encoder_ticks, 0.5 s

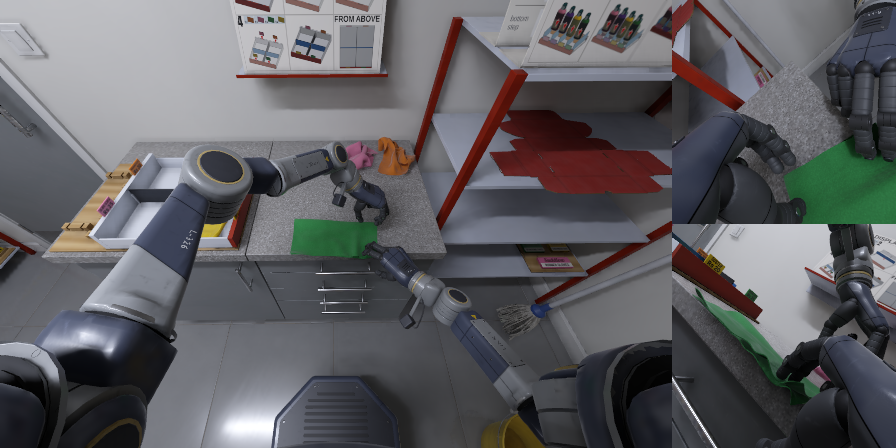R joints 100 30 -123 86 -43 25 64, 468 -110 -13, 51 45 -73, 54 48 69, 60, tips 15 9 125, 24 83 125, 6 86 126, -10 40 66, -21 40 60. L joints -8 84 -124 29 -23 55 100, 577 -101 51, 0 -1 -100, 7 100 -1, 31, tips 15 -24 125, 24 -70 125, 7 -70 125, -10 -40 66, -21 -39 59. Torso joints 649. Base. Head 0 52. Camera 108 -1 633, 61 0 -79, 0 -100 0
3187,2392,644,3027,1554,2333,2772,60,15,9,125,24,83,125,6,86,126,-10,40,66,-21,40,60,1951,2999,641,2375,1789,2674,3187,31,15,-24,125,24,-70,125,7,-70,125,-10,-40,66,-21,-39,59,649,0,0,2048,2048,2640

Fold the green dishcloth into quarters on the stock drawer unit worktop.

3162,2407,653,3035,1552,2320,2791,49,15,15,124,24,78,126,7,78,125,-10,40,65,-21,40,60,1951,2999,641,2374,1789,2675,3187,31,15,-24,125,24,-69,125,7,-70,125,-10,-40,66,-21,-39,59,648,0,0,2048,2047,2640
